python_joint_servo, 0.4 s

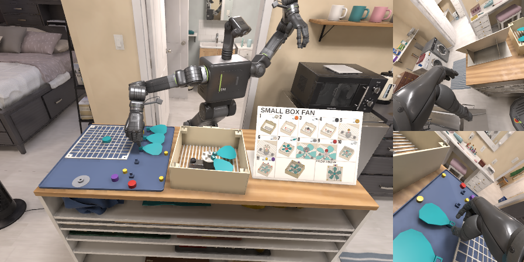R joints 129 118 -108 111 69 -74 18, 309 -592 61, 0 0 -100, 92 -40 0, 11, tips 15 28 124, 15 65 126, 6 44 74, -10 40 66, -21 39 60. L joints 17 136 47 105 133 -92 43, 262 239 442, 0 0 -100, -100 0 0, 96, tips 15 12 123, 21 -106 124, 4 -106 125, -13 -107 122, -28 -104 102. Torso joints 273. Base. Camera 1128 -680 640, -76 35 -55, 40 92 3
right.servo_j([2.246, 2.055, -1.877, 1.946, 1.201, -1.286, 0.316])
right.gripper.move(0.011)
right.move_thumb(0.015, 0.028, 0.124)
right.move_index(0.015, 0.065, 0.126)
right.move_middle(0.006, 0.044, 0.074)
right.move_ring(-0.010, 0.040, 0.066)
right.move_little(-0.021, 0.039, 0.060)
left.servo_j([0.299, 2.366, 0.818, 1.828, 2.324, -1.600, 0.746])
left.gripper.move(0.096)
left.move_thumb(0.015, 0.012, 0.123)
left.move_index(0.021, -0.106, 0.124)
left.move_middle(0.004, -0.106, 0.125)
left.move_ring(-0.013, -0.107, 0.122)
left.move_little(-0.028, -0.104, 0.102)
torso.move(0.273)
base.move(0.000, 0.000, 0.000)

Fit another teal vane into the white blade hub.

right.servo_j([2.237, 2.064, -1.903, 1.948, 1.188, -1.253, 0.323])
right.move_index(0.015, 0.066, 0.125)
right.move_little(-0.021, 0.039, 0.059)
